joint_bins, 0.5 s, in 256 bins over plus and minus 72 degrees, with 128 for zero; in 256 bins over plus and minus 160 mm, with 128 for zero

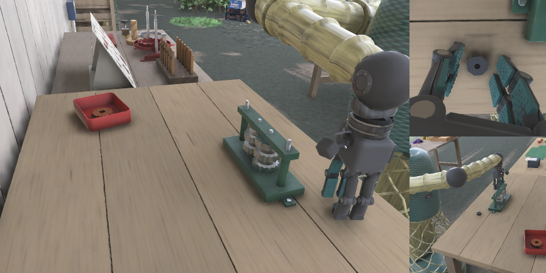R joints 102 -22 87 83 -78 -84 -75, 451 479 36, 0 0 -100, -2 -100 0, 48. Torso joints 520. Base. Camera 742 909 418, -6 -86 -50, -100 4 4

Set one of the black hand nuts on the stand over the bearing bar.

126 128 127 128 126 128 128 7 128 128 128 128
